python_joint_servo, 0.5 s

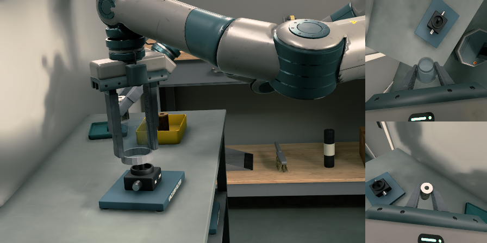R joints 52 26 -36 98 -142 78 18, 804 -153 144, 68 28 -67, 39 -92 1, 33. L joints 85 26 -69 68 -102 105 156, 745 219 166, 0 0 -100, -90 -44 0, 57. Torso joints 706. Camera 675 1282 520, -2 -96 -28, -100 4 -7
right.servo_j([0.911, 0.457, -0.630, 1.715, -2.470, 1.368, 0.320])
right.gripper.move(0.033)
left.servo_j([1.475, 0.458, -1.199, 1.192, -1.781, 1.840, 2.716])
left.gripper.move(0.057)
torso.move(0.706)

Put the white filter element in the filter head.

right.servo_j([0.936, 0.293, -0.713, 1.733, -2.482, 1.383, 0.301])
right.gripper.move(0.023)
left.servo_j([1.474, 0.459, -1.199, 1.193, -1.781, 1.838, 2.716])
left.gripper.move(0.047)
torso.move(0.707)
